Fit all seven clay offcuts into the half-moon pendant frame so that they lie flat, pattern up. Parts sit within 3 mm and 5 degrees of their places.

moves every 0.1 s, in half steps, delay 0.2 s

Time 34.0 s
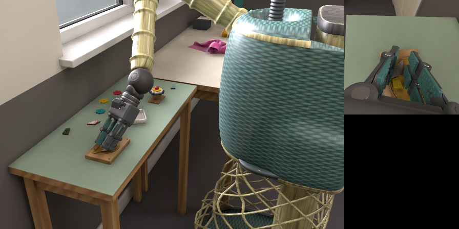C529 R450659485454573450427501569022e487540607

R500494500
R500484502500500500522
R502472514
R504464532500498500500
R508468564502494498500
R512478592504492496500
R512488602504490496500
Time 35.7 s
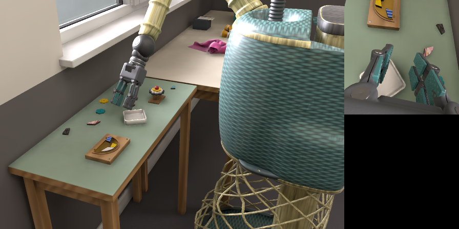C529 R456651545469580449416501554044e524510631

R510520600508492496500
R508526576506492496500
R504530550504496498500
R502526526504498498500
R500516510
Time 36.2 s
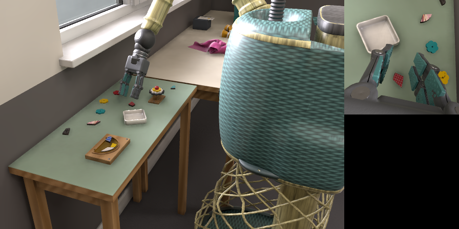C529 R459654571475583450411501546044e533507635

R500506500502500500500
hold
hold
hold
hold
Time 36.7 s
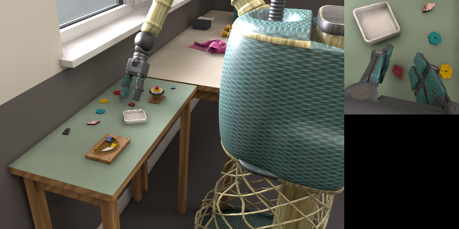C529 R459658575476584451411501546044e531509637

hold
R498514500500500500491
R498528500
R498526500
R500516500
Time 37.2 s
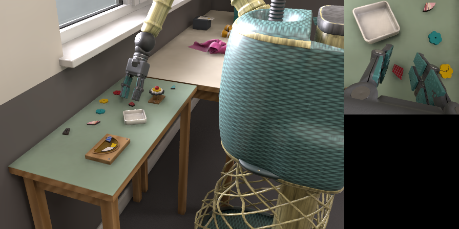C529 R459659575476584451411501546042e530510637

R502508498
hold
hold
R500498500500500500488
hold
